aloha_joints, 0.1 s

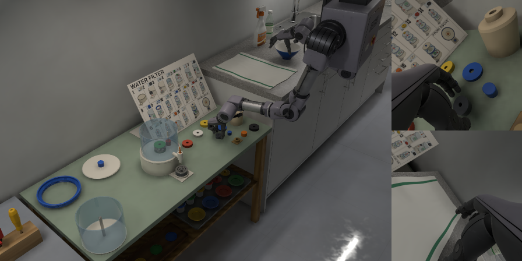R joints -5 15 133 0 -80 0, 443 -351 315, 19 -25 -95, 98 7 18, 96, tips 15 -12 123, 26 105 124, 5 106 125, -16 106 122, -40 102 103. L joints 10 -2 73 18 -51 -35, 514 206 25, 0 0 -100, -89 46 0, 50, tips 15 -14 125, 23 -79 126, 5 -79 126, -11 -40 66, -27 -38 59. Torso joints 561. Base. Camera -387 1679 1245, 48 -67 -57, -82 -56 -3
[0.169, -0.033, 1.278, 0.316, -0.889, -0.609, 0.52, 0.015, -0.014, 0.125, 0.023, -0.079, 0.126, 0.005, -0.079, 0.126, -0.011, -0.040, 0.066, -0.027, -0.038, 0.059, -0.091, 0.263, 2.323, -0.002, -1.393, 0.004, 1.00, 0.015, -0.012, 0.123, 0.026, 0.105, 0.124, 0.005, 0.106, 0.125, -0.016, 0.106, 0.122, -0.040, 0.102, 0.103, 0.561, 0.000, 0.000, 0.000]

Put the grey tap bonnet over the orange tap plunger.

[0.174, -0.035, 1.246, 0.320, -0.860, -0.614, 0.34, 0.015, -0.025, 0.125, 0.022, -0.069, 0.126, 0.005, -0.072, 0.126, -0.012, -0.041, 0.065, -0.027, -0.038, 0.059, -0.091, 0.263, 2.323, -0.002, -1.393, 0.004, 1.00, 0.015, -0.012, 0.123, 0.026, 0.105, 0.124, 0.005, 0.106, 0.125, -0.016, 0.106, 0.122, -0.040, 0.102, 0.103, 0.561, 0.000, 0.000, 0.000]
